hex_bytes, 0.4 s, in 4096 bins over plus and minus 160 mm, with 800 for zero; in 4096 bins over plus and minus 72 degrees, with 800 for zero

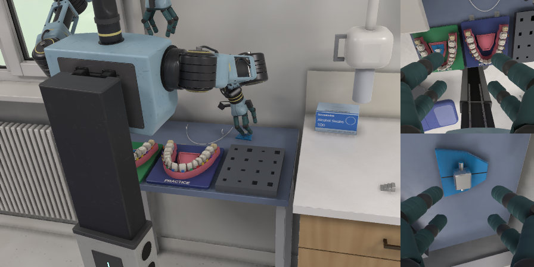R 128 859 1509, 32 94 8, 37 -20 90, 51, tips 18 -33 131, 19 34 131, -19 33 131, -19 -33 131. L -170 432 1472, 0 100 0, 92 0 -40, 50, tips 19 33 131, 19 -33 131, -19 -33 131, -19 33 131. Base. Camera 913, -4 50 86, 100 8 0

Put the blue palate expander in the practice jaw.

8217E98617FB804815A268008478008007C58008007C680180083E7FE8008008008008008008CE800800800800800800800800800800800800800800800
